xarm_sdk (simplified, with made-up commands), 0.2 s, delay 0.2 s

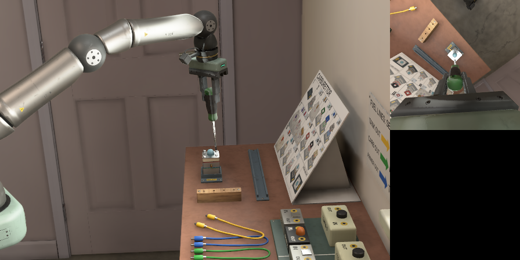R 748 -44 250, 5 0 -100, -27 96 -1, 32. Base. Camera -308 -1557 845, 51 78 -35, 82 -56 -5
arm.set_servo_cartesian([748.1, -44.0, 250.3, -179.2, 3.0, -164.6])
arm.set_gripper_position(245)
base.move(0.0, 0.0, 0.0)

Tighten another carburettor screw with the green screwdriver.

arm.set_servo_cartesian([749.0, -41.7, 245.2, -182.1, 2.5, -217.8])
arm.set_gripper_position(201)
base.move(0.1, 0.0, 0.0)
